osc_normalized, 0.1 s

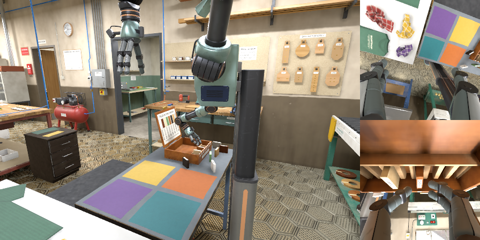R 180 -525 896, -65 14 -74, -19 -98 -2, 33, tips 0 -25 145, 12 25 147, -12 24 147. L 314 326 1462, 0 0 -100, 0 -100 0, 126, tips 0 75 145, 12 -74 147, -12 -74 147. Base. Camera 23 971 1458, 19 -95 -24, -98 -20 0

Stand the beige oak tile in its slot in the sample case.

[0.009, 0.000, 0.021, 0.023, -0.066, 0.066, 0.42, 0.000, 0.000, 0.000, 0.000, 0.000, 0.000, 0.000, 0.000, 0.000, 0.003, 0.000, -0.001, 0.000, 0.000, 0.000, -1.00, 0.000, 0.000, 0.000, 0.000, 0.000, 0.000, 0.000, 0.000, 0.000, 0.000, 0.000, 0.000]
